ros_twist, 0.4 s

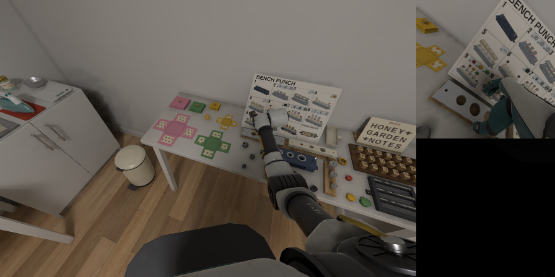R 605 -415 866, 1 -1 -100, 87 -49 1, 67, tips 15 5 124, 24 88 126, 7 88 125, -10 40 66, -21 39 60. Base. Camera 72 -16 1517, 63 -11 -77, -17 -99 0

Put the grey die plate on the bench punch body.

twist: {linear: {x: 0.000, y: -0.002, z: -0.011}, angular: {x: 0.00, y: 0.00, z: -0.01}}
gripper: {position: 0.067}
thumb: {thumb_x: 0.000, thumb_y: 0.000, thumb_z: 0.000}
index: {index_x: 0.000, index_y: 0.000, index_z: 0.000}
middle: {middle_x: 0.000, middle_y: 0.000, middle_z: 0.000}
ring: {ring_x: 0.000, ring_y: 0.000, ring_z: 0.000}
little: {little_x: 0.000, little_y: 0.000, little_z: 0.000}
cmd_vel: {linear: {x: 0.000, y: 0.000}, angular: {z: 0.000}}
